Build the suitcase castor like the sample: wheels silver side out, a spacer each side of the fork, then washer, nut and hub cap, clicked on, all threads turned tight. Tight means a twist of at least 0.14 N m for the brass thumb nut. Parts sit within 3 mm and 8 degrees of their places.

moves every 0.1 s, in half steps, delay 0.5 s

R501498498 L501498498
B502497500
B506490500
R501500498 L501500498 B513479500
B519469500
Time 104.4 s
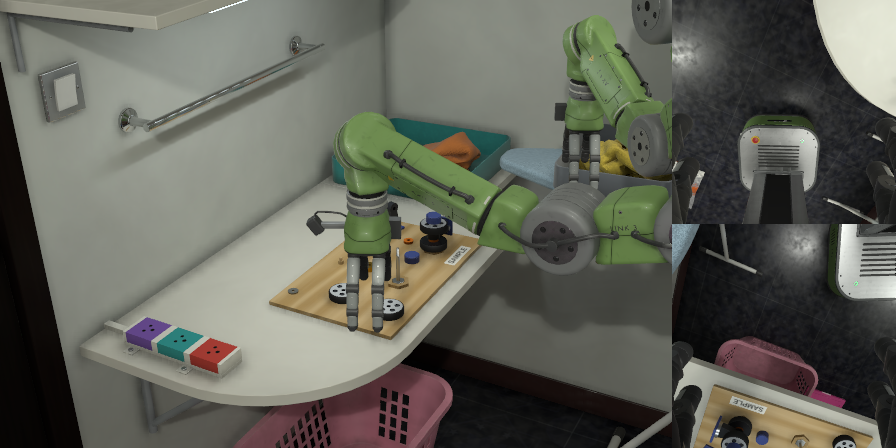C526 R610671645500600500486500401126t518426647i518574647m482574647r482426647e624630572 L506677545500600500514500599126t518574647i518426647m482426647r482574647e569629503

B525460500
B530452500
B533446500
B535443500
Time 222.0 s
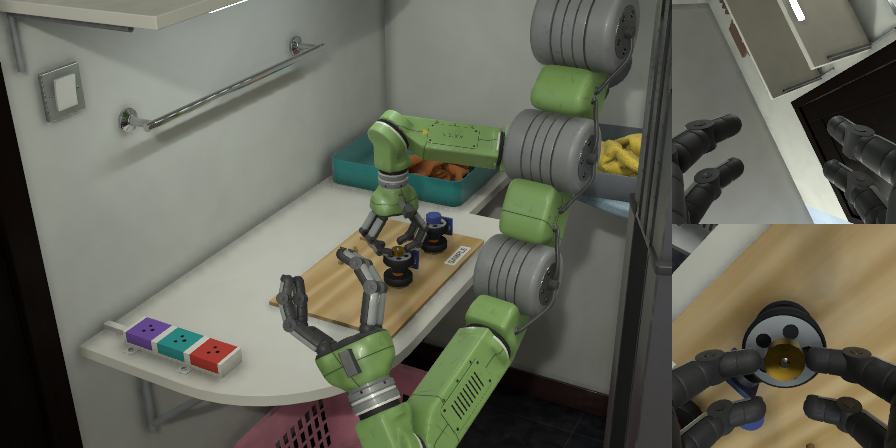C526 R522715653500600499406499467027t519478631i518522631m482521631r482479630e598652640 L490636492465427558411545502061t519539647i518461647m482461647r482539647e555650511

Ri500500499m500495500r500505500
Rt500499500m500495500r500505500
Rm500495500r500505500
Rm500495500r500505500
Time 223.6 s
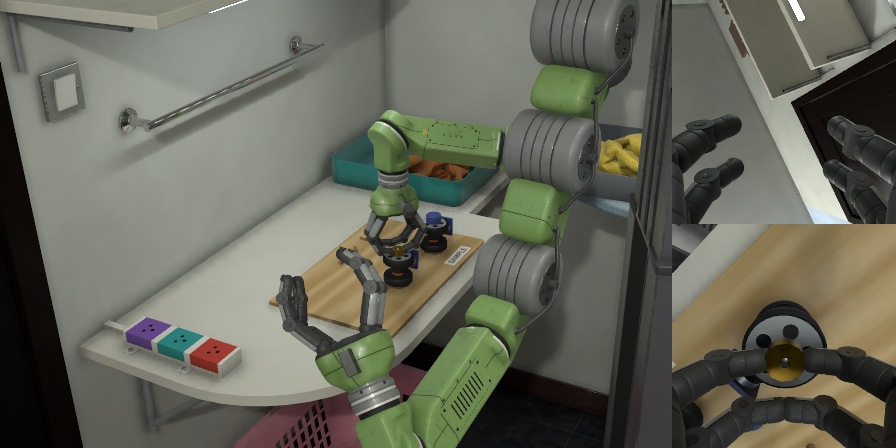C526 R522715653500600499406499467018t519484630i518518630m482505629r482495629e598652640 L490636492465427558411545502061t519539647i518461647m482461647r482539647e555650511

R506500502500520500500
R506500502500518500500
R506500502500516500500
R504500501500516500500
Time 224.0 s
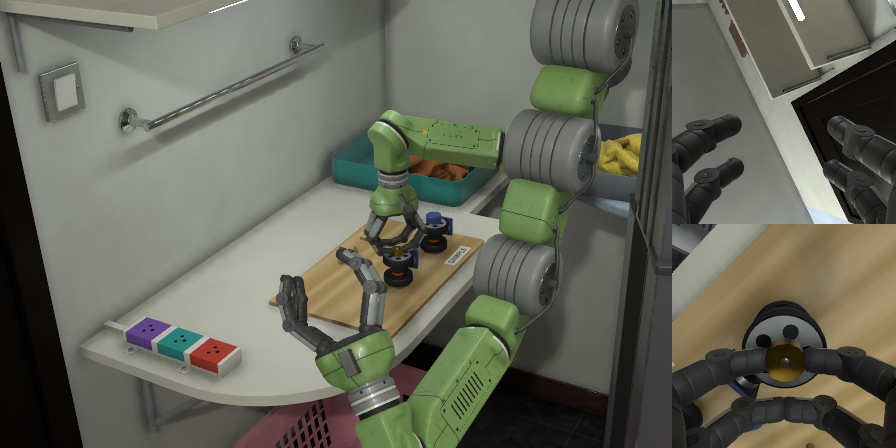C526 R522715653500600499405499469018t519484630i518518630m482505629r482495629e598652640 L490636492465427558411545502061t519539647i518461647m482461647r482539647e555650511

hold
hold
hold
R503498502501510498500
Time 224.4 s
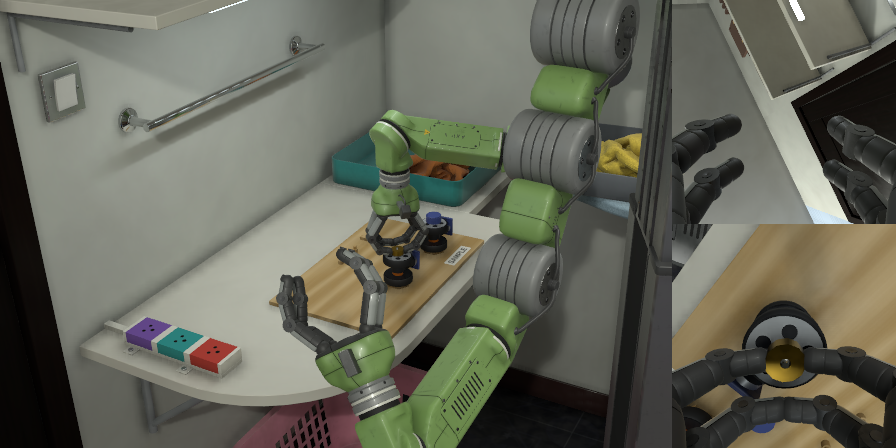C526 R522715654499600499402499481018t519485630i518518630m482505629r482495629e599652640 L490636492465427558411545502061t519539647i518461647m482461647r482539647e555650511

R506498502501518498500
R506500502500520500500
R506500502500520500500
R506500502500518500500
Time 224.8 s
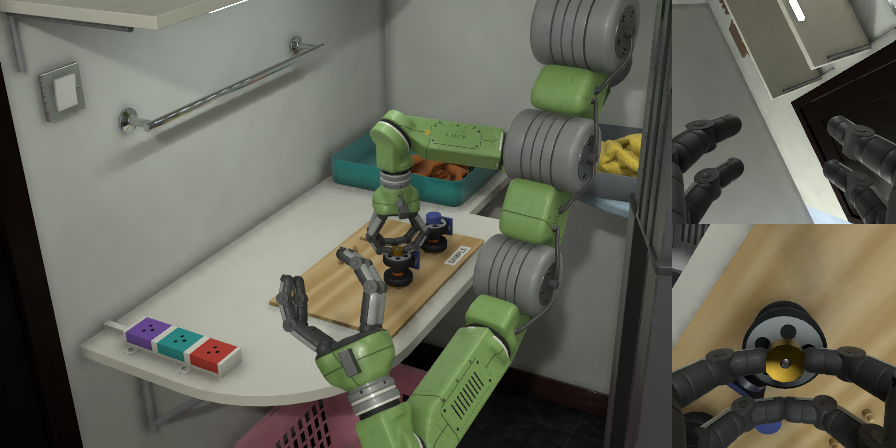C526 R522715653499600499401499485018t519485630i518518630m482505629r482495629e599652640 L490635492465427558411545502061t519539647i518461647m482461647r482539647e555650511

R504500501500516500500
hold
hold
hold
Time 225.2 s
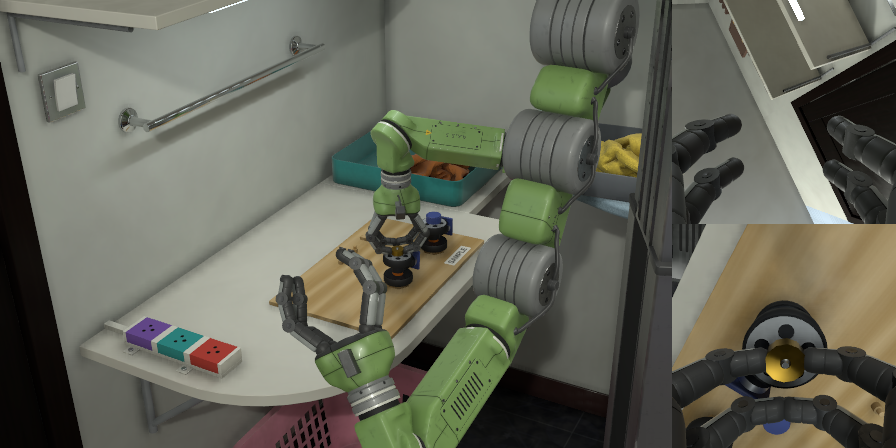C526 R523715654500600499400499497018t519485630i518519630m482505629r482495629e599653640 L490636492465427558411545502061t519539647i518461647m482461647r482539647e555650511

hold
hold
hold
hold
